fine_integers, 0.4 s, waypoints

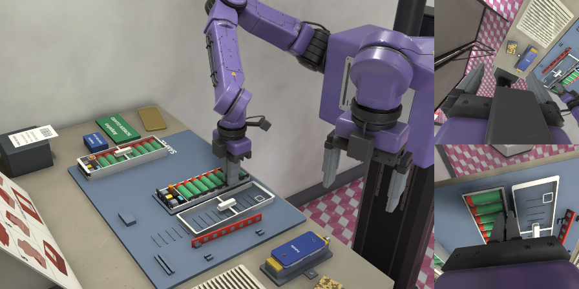R 457 -146 842, 0 -1 -100, 4 100 -1, 8. L 522 256 1067, 0 0 -100, 27 -96 0, 94. Base. Camera 1071 599 1505, -52 -68 -51, -79 61 0
45706,-14583,84228,-704,-31393,84,812,52232,25573,106710,31110,4305,-45,9400,0,0,0

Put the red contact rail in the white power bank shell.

49070,-8793,85970,-1410,-31370,19,906,52223,25562,106728,31110,4304,-41,9400,-3,0,4
